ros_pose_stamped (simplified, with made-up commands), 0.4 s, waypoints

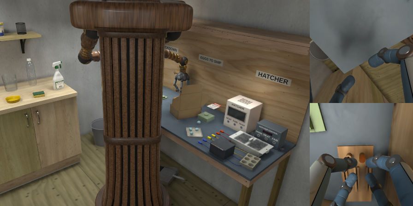R 713 -448 927, -1 0 -100, -18 -98 0, 32, tips 0 -26 179, 26 0 178, 0 26 179, -26 0 179. L 730 89 1018, 0 -1 -100, -67 -74 1, 46, tips 0 32 163, 144 0 159, 0 -33 163, -146 0 157. Base. Camera -1605 -21 1858, 91 -7 -42, -6 -100 3
right_pose: {position: {x: 0.7135, y: -0.4484, z: 0.9269}, orientation: {x: 0.996, y: -0.091, z: -0.005, w: 0.000}}
right_gripper: {position: 0.0324}
right_thumb: {thumb_x: 0.0000, thumb_y: -0.0257, thumb_z: 0.1785}
right_index: {index_x: 0.0260, index_y: 0.0003, index_z: 0.1783}
right_middle: {middle_x: -0.0002, middle_y: 0.0263, middle_z: 0.1787}
right_ring: {ring_x: -0.0261, ring_y: 0.0000, ring_z: 0.1790}
left_pose: {position: {x: 0.7295, y: 0.0893, z: 1.0185}, orientation: {x: 0.933, y: -0.359, z: 0.000, w: 0.003}}
left_gripper: {position: 0.0458}
left_thumb: {thumb_x: 0.0000, thumb_y: 0.0325, thumb_z: 0.1630}
left_index: {index_x: 0.1439, index_y: 0.0000, index_z: 0.1595}
left_middle: {middle_x: 0.0004, middle_y: -0.0329, middle_z: 0.1629}
left_ring: {ring_x: -0.1463, ring_y: -0.0001, ring_z: 0.1572}
base: {forward: 0.0000, left: 0.0000, turn_left: 0.000}

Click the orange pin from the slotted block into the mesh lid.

right_pose: {position: {x: 0.7190, y: -0.4469, z: 0.9106}, orientation: {x: 0.996, y: -0.090, z: 0.001, w: 0.000}}
right_gripper: {position: 0.0328}
right_thumb: {thumb_x: 0.0000, thumb_y: -0.0259, thumb_z: 0.1786}
right_index: {index_x: 0.0263, index_y: 0.0003, index_z: 0.1785}
right_middle: {middle_x: -0.0002, middle_y: 0.0266, middle_z: 0.1789}
right_ring: {ring_x: -0.0263, ring_y: 0.0000, ring_z: 0.1784}
left_pose: {position: {x: 0.7294, y: 0.0891, z: 1.0190}, orientation: {x: 0.933, y: -0.359, z: 0.000, w: 0.004}}
left_index: {index_x: 0.1474, index_y: 0.0000, index_z: 0.1561}
left_middle: {middle_x: 0.0004, middle_y: -0.0330, middle_z: 0.1628}
left_ring: {ring_x: -0.1461, ring_y: -0.0001, ring_z: 0.1580}
